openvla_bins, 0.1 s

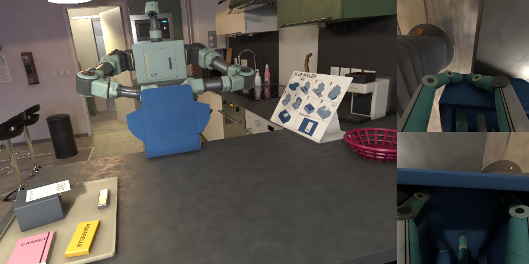R -170 67 1278, 8 95 30, 24 -31 92, 135, tips 0 -76 147, 65 38 147, -65 38 147. L -21 21 1355, 8 95 29, 72 15 -68, 21, tips 0 17 143, 13 -2 141, -20 -16 144. Base. Camera 451, -9 -95 -30

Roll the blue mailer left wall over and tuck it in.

128 128 128 128 128 128 244 128 128 128 128 128 128 128 128 128 129 128 128 128 128 128 9 128 128 128 127 128 128 129 129 127 128 128 128
